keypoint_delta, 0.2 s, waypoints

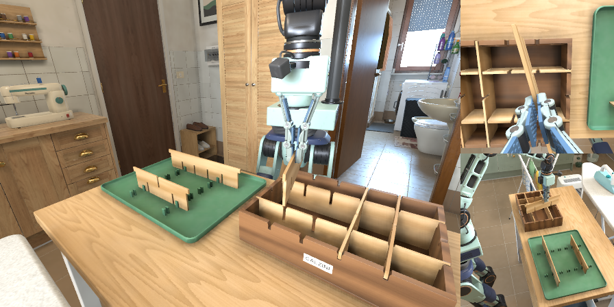R 128 171 444, 0 100 0, -91 0 41, 4. Base. Camera 364, -1 36 93, 100 4 0

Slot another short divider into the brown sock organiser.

R527506485495499499506499500 B500500500
